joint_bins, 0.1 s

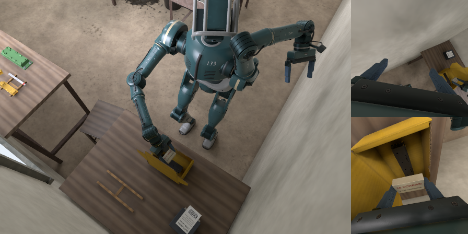R joints 73 8 -81 64 90 -63 -36, 544 84 921, 3 50 -86, -100 6 0, 69. L joints 156 -8 31 126 44 92 -97, 5 438 1290, 48 43 -76, 78 -60 16, 110. Torso joints 426. Base. Camera 830 361 2227, -34 -26 -90, -56 83 -2

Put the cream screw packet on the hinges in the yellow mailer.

128 126 128 124 129 126 124 136 128 128 128 128 128 128 128 255 128 128 128 128
